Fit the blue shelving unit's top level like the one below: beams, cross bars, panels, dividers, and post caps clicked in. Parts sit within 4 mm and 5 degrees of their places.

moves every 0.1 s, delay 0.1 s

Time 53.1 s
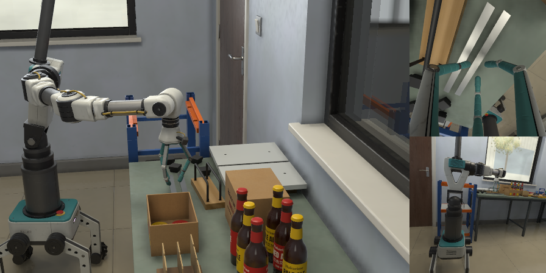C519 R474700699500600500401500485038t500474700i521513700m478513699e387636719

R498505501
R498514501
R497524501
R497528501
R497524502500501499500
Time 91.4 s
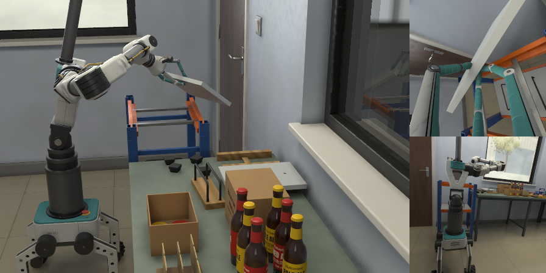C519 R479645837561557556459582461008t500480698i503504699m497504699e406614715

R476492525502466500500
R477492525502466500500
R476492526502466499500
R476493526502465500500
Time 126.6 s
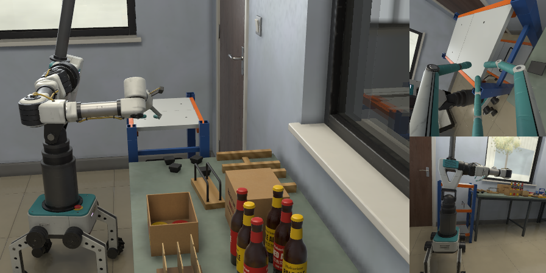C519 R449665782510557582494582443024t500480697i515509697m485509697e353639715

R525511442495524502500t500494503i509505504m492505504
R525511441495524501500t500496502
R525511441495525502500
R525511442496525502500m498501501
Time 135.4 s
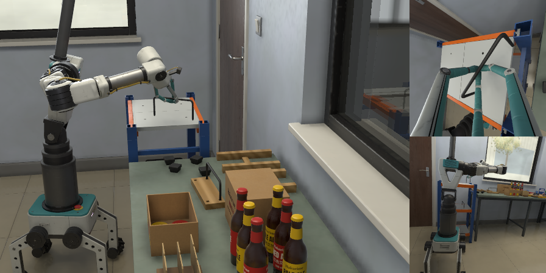C519 R470659814525573563474568432000t500497699i505504699m496504700e378627721

R482497568500484500500
R482498568500484500500e538489520
R482498569501484500500e538489522
R482497569501484500500
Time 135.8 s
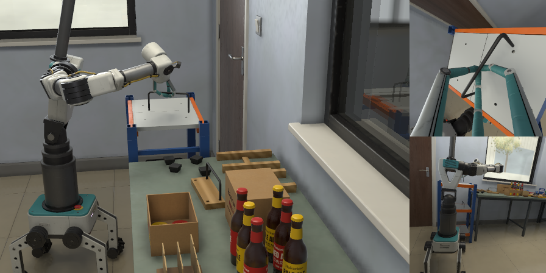C519 R464658836512573567487568428000t500497699i505504699m496504700e390623727

R482498569501484500500
R482498568501484500500
R483499566500485500500e542492536
R485501559500487500500
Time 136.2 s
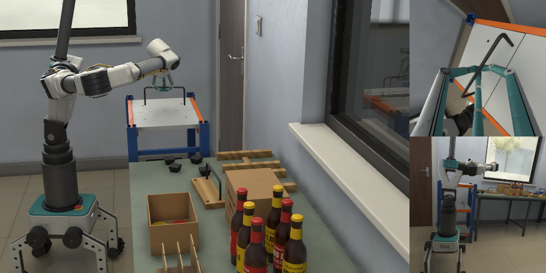C519 R457658860499573568500568427000t500497699i505504699m496504700e405619737

R487503548500489499500
R491505533501492499500
R494506519
R497504509
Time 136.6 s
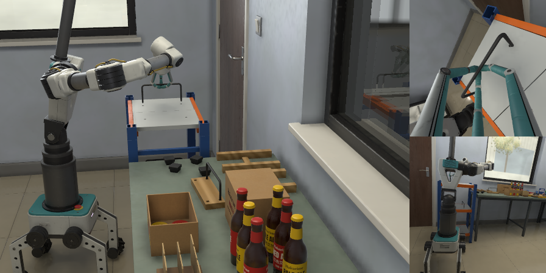C519 R453660875491573568510568427000t500497699i505504699m496504700e417617748

R498502503
hold
hold
R499499501
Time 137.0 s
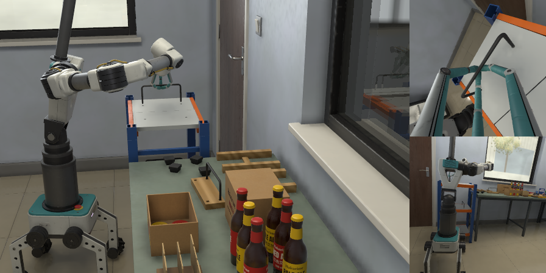C519 R453661876491573568510569428000t500497699i505504699m496504700e418618749

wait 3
R499499501
R499500500
hold
hold
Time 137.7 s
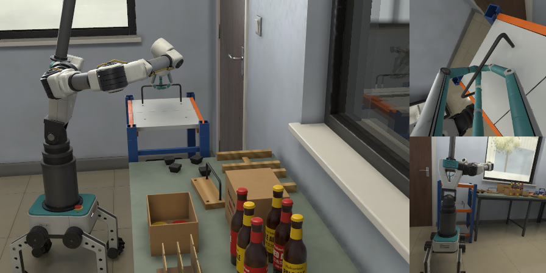C519 R453661876491573568510569428000t500497699i505504699m496504700e418618749

hold
hold
R499500503
R499502504
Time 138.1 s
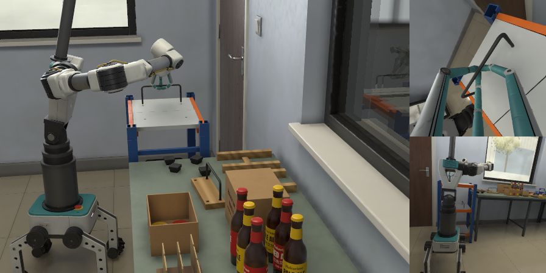C519 R453661876491573568510569428000t500497699i505504699m496504700e418618749

R499505504
R499507503
R499508502
R499508501
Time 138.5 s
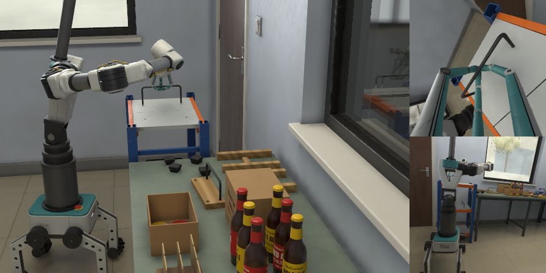C519 R453663877491573568510569428000t500497699i505504699m496504700e418619749

R499508500
R500508499
hold
hold
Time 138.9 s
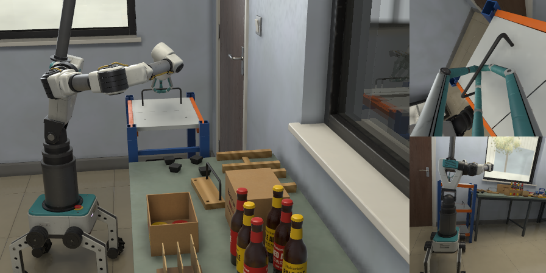C519 R453666876491573568510569428000t500497699i505504699m496504700e419620749

hold
hold
R498500501499500501500t500510496i488492495m514491494
R498502501t500509497i491493496m512492495
R498503501t500507497i492494496m510493495
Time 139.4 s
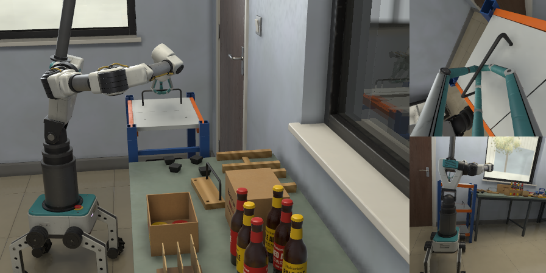C519 R453667876491573568510568428000t500497699i505504699m496504700e419621749

R499503501t500507498i493495497m509493496
R499502501t500506498i494495497m508494496
R499503502m508494497
R498504504t500506498i494496498m507494497e500501500
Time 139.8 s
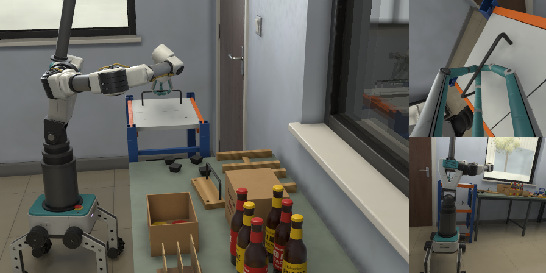C519 R453668876490573568509568428000t500496700i506504699m496504700e419621749

R498505505t500505498i495496498m507495497
R498504504t500500499i499499499m502498498
Rt500490500i507504500m492503499
Rt500483500i513507500m486507499
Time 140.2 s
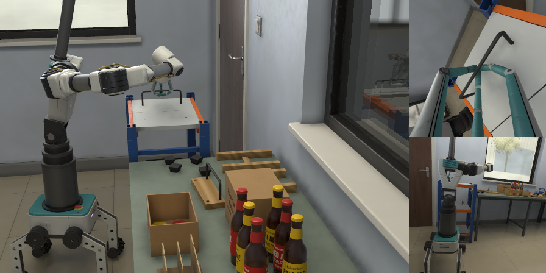C519 R453670877490573567510568427000t500494700i506504699m495504700e419621749

R499499501t500485500i512507500m487507500
hold
hold
hold
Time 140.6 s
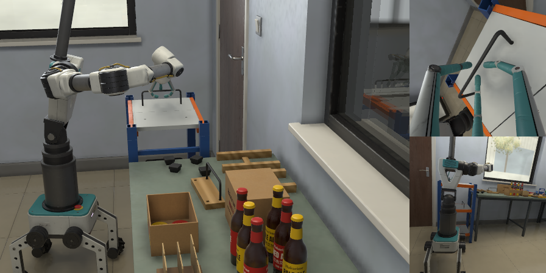C519 R453670877490573568509568427032t500477700i519511699m481511699e419621749

R499498501
R500495497
R500489492
R502482484
R502476479
R503477480
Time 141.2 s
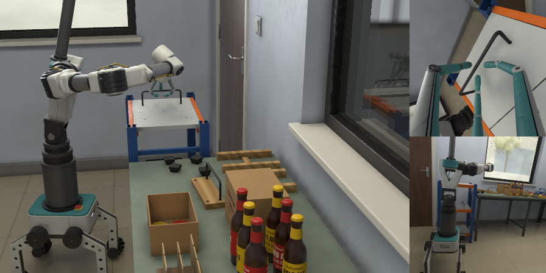C519 R453667875490573568509568427032t500477700i519511699m481511699e418621748

R501481484
R500488491500500500500
hold
hold
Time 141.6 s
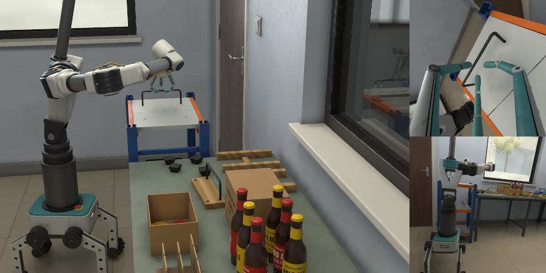C519 R454661869490573568509568428032t500477700i519511699m481511699e414619745

hold
hold
R499503505t500503499i497498499m503498499
R498506509t500507498i492495498m508495498
R498513516t500502500i498499500m502499500
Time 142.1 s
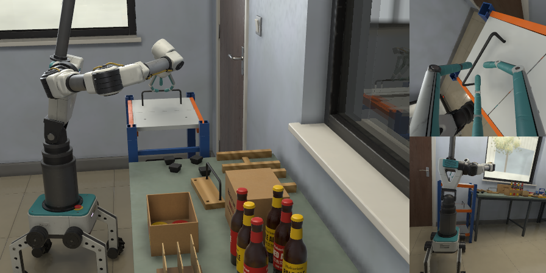C519 R454661869490573568509568428028t500479699i517510699m483510699e414619745

R497516521t500497501i503502501m497502501e510504509
R497516523t500496501e511502511
R497513521
R497508516
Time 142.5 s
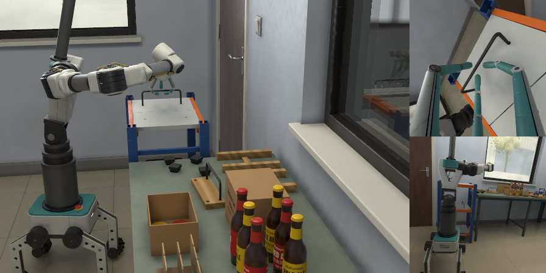C519 R453666875490573568509568428029t500479699i518511699m482510699e418620748

R497504511
hold
hold
hold
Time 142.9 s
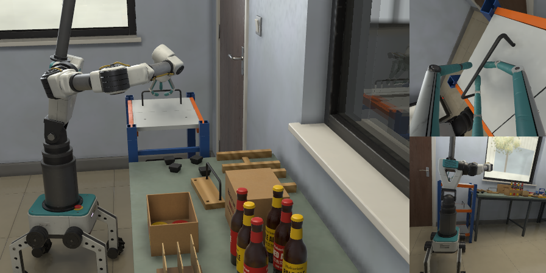C519 R453668878490573568509568428030t500478699i518511699m482510699e420620750

Rt500502500i498499500m502499500
Rt500504500i496498500m504498500
Rt500504500
Rt500504500i496498500m504498500
Rt500504500i496498500m504498500
Rt500504500i497498500m504498500
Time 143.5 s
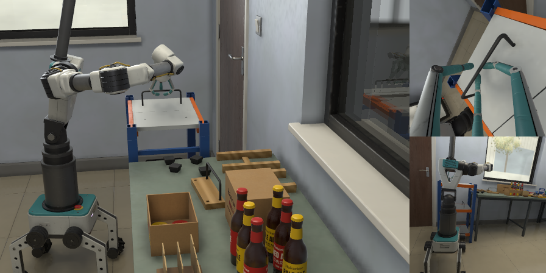C519 R453668878490573568509568428020t500483699i514508699m486508699e420620750

Rt500504500i497498500m504498500
Rt500504500i497498500m504498500
Rt500504500i497498500m504498500
Rt500504500i496498500m504498500
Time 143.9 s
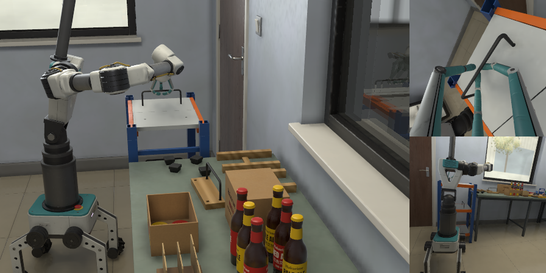C519 R453668878490573568509568428009t500489699i510506699m491505699e420620750

Rt500504500i496498500m504497500
Rt500504500i496498500m504497500
Rt500504500i496498500
Rt500502499i498499499m503498499
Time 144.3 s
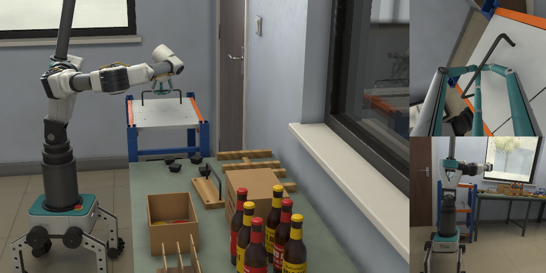C519 R453668878490573568509568428000t500494700i506504700m495503700e420620750

Rt500505498i494496497m507496497
Rm507495497
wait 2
R499497501
R499496501
R499495501
R499495501
hold
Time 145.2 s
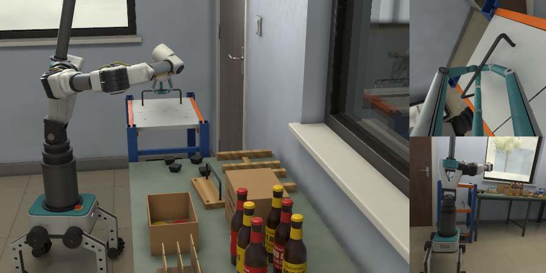C519 R453667878490573568509568428000t500494699i505503699m495503700e420620750

hold
hold
R500498499
R500498497
R500498495
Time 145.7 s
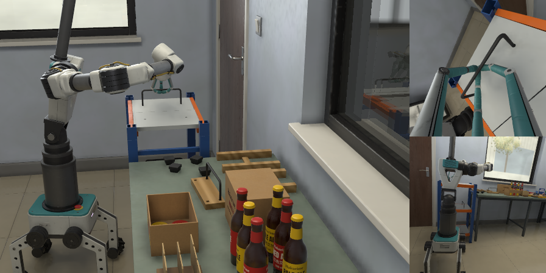C519 R453667878490573568509568428000t500494699i505503699m495503700e420619750

R500498495500500499500
hold
R499499499
hold
